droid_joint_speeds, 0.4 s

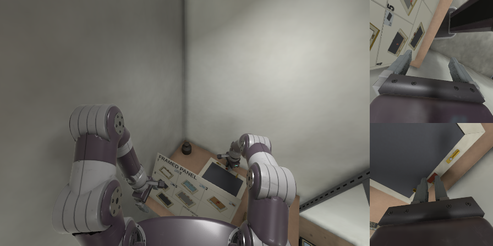R joints 11 54 42 54 0 31 65, 502 -278 58, 0 0 -100, 97 24 0, 20. L joints 5 18 27 137 65 9 6, 249 173 200, -10 -15 -98, -97 24 6, 94. Torso joints 932. Base. Camera 26 2 911, 73 2 -69, 3 -100 0

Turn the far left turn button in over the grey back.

[-0.27, 0.31, -0.28, -0.29, -0.03, 0.25, 1.96, 0.78, 0.00, 0.00, 0.00, 0.00, 0.00, 0.00, 0.00, 0.00, 0.000, 0.000, 0.000, 0.000]
